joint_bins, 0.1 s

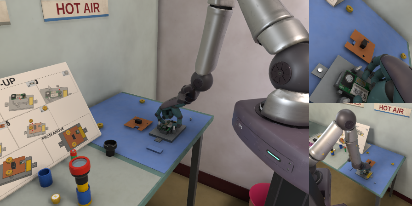R joints 81 49 6 124 -31 -28 0, 225 -368 805, -1 1 -100, 69 -73 -1, 20, tips 17 22 107, 17 71 107, 6 45 63, -10 43 56, -22 41 51. Torso joints 716. Base. Camera 489 396 1273, -23 -88 -42, -97 25 2

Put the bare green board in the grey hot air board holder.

127 129 127 128 129 127 127 13 128 128 128 128 128 128 128 128 128 128 128 128 128 128 128 128 128 128 128
